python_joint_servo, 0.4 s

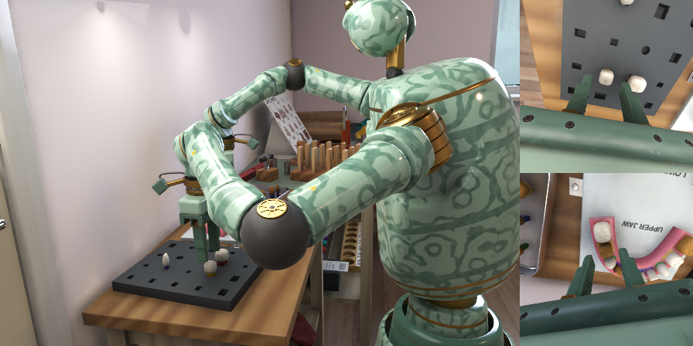R joints 127 16 -121 85 138 -82 61, 573 -85 82, 0 0 -100, -37 93 0, 36. L joints 80 54 -57 114 131 -135 -82, 492 269 76, 0 0 -100, -12 -99 0, 40. Torso joints 187. Base. Camera 191 987 432, 25 -93 -26, -97 -24 -5
right.servo_j([2.223, 0.286, -2.107, 1.491, 2.401, -1.425, 1.058])
right.gripper.move(0.036)
left.servo_j([1.394, 0.939, -1.000, 1.993, 2.286, -2.357, -1.425])
left.gripper.move(0.040)
torso.move(0.187)
base.move(0.000, 0.000, 0.000)

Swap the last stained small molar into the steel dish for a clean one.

right.servo_j([2.172, 0.282, -2.118, 1.486, 2.344, -1.381, 1.053])
left.servo_j([1.286, 0.924, -0.942, 1.998, 2.200, -2.344, -1.506])
